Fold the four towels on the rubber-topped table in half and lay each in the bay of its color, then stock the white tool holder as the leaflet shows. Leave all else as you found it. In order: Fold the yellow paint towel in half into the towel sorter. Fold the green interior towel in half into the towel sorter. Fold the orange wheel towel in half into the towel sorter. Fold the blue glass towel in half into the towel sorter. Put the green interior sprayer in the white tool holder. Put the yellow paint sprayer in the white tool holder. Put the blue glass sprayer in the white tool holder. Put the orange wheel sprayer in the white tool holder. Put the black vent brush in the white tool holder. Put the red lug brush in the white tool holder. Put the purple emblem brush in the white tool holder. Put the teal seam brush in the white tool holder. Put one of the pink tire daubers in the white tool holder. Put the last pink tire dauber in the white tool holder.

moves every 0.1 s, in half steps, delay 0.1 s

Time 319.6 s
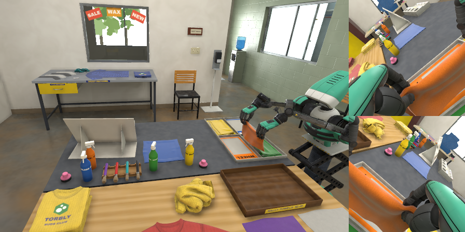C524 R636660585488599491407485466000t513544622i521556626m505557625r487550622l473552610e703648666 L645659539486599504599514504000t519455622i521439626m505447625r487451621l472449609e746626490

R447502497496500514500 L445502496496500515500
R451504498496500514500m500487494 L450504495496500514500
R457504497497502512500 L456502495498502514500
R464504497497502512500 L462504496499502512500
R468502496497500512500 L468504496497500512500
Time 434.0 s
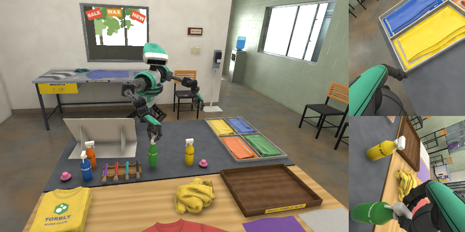C524 R474648501490589456598500478012t516534623i523561625m506562624r490542556l478542551e421607602 L555664667470593481408466481096t515512623i523398625m506394625r490460566l478461560e539631755

hold
hold
R502494505
R507492509500498500500
R513488516500496500500
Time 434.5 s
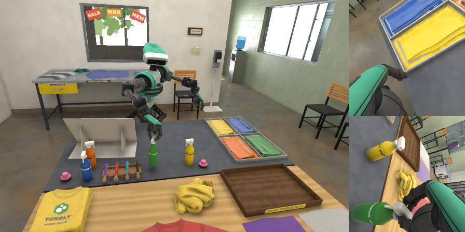C524 R474648502490589456598500478012t516534623i523561625m506562624r490542556l478542551e421607602 L555664667470593481408466481096t515512623i523398625m506394625r490460566l478461560e539631755

R518486520500496500500
R524482527500496500500
R528482532500494500500
R531478536500492500500
R533476537500492500500
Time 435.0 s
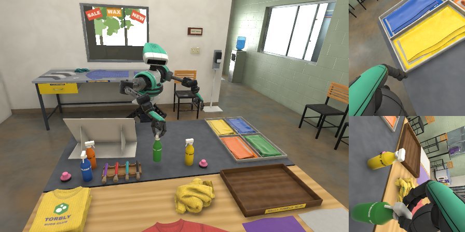C524 R481645508492589455599500483012t516534623i523561625m506562624r490542556l478542551e418603603 L555664667470593481408466481096t515512623i523398625m506394625r490460566l478461560e539631755

R535476537501492498500
R536478540501492498500
R534476539500492500500
R534476539500492500500
R533478537500494500500e500484504
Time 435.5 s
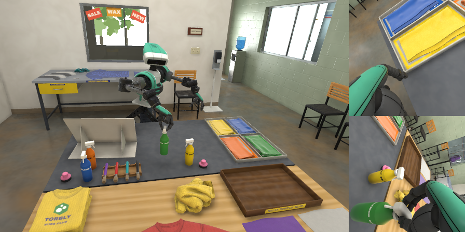C524 R491639518495589455600500490012t516534623i523561625m506562624r490542556l478542551e417600604 L555664667470593481408466481096t515512623i523398625m506394625r490460566l478461560e539631755

R528480532500494500500
R526482527500494500500
R521482523501494498500
R513490516
R508492512
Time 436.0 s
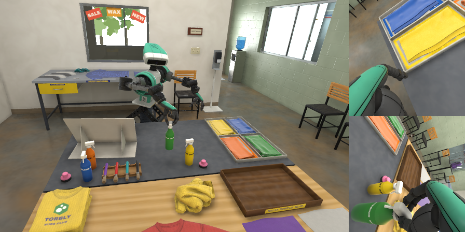C524 R498635525498589455600500496012t516534623i523561625m506562624r490542556l478542551e417598605 L555664667470593481408466481096t515512623i523398625m506394625r490460566l478461560e539631755

hold
R501496503
hold
hold
hold
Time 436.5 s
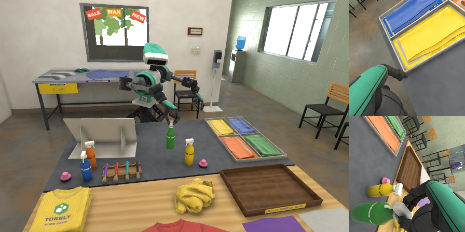C524 R499634526498589455600500496012t516534623i523561625m506562624r490542556l478542551e417597605 L555664667470593481408466481096t515512623i523398625m506394625r490460566l478461560e539631755

hold
Re499508497
Re498524495
Re498532495
Re503534493
